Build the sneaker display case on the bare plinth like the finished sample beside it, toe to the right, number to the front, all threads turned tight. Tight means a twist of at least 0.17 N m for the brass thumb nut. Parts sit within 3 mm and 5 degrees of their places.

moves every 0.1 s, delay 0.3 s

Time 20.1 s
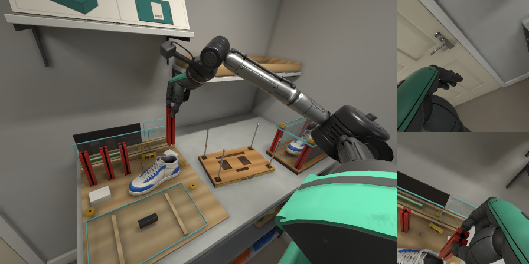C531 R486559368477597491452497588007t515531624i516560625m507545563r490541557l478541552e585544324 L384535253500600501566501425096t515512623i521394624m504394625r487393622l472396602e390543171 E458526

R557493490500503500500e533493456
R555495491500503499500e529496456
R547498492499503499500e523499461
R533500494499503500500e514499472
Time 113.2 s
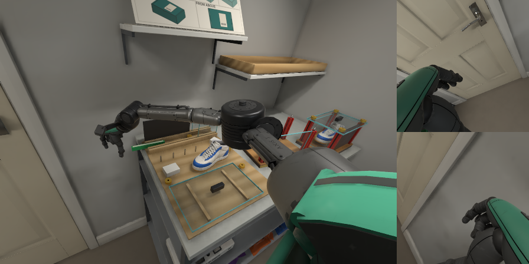C531 R427610377494600502412494547043t515507625i515586626m506544574r490540566l479539559e530548335 L384535253500600501567501425096t515512623i521394624m504394625r487393622l472396602e390543172 E458526

Rt500509500i500495500
Rt500500499i500497499
Rt500503499i500491499m500500498r500500498l500500499
Rt500502500i500497500m500499500r499500500l500500501
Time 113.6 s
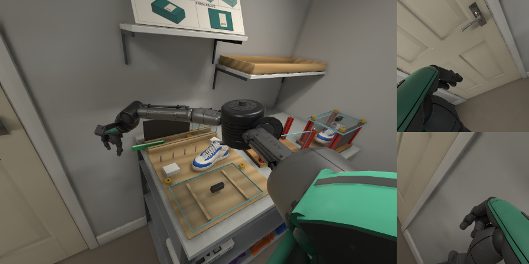C531 R427610377494600502412494547023t515520625i516572626m506544574r490540566l479539559e530548335 L384535253500600501567501425096t515512623i521394624m504394625r487393622l472396602e390543172 E458526

Rt500503500i500499500m500500501l500500501
Rt500499500m500500501r500500501l500500501
Rt500499500i499500500
R501497503500502499500t500504499i500495499m500500499r500500499l500500499
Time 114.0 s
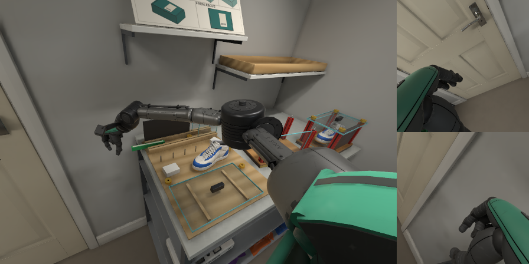C531 R427610377494600502412494546016t515524624i516566625m506543573r490540565l479539559e530548335 L384535253500600501566501425096t515512623i521394624m504394625r487393622l472396602e390543172 E458526

R502493508501504499500t501509498i501491498m500500497r500500497l500500497
R505484517502509498500t500499500i500501500m500500499r500500499l500500499
R508475525504513496500t499498501m500500501r500500501l500500501
R510467528504516494500
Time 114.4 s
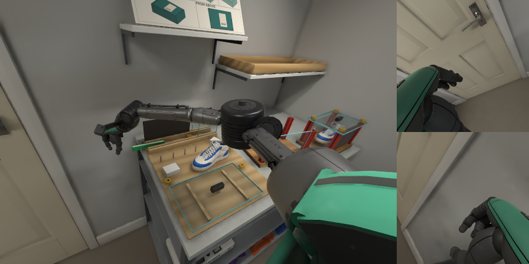C531 R428610378495600502412494548013t515526624i515565625m506543574r490540566l479539559e529548335 L384535253500600501566501425096t515512623i521394624m504394625r487393622l472396602e390543172 E458526

R512465526505518494500
R514471522505518494500
R516480521505518494500
R517497519505518494500e489491497
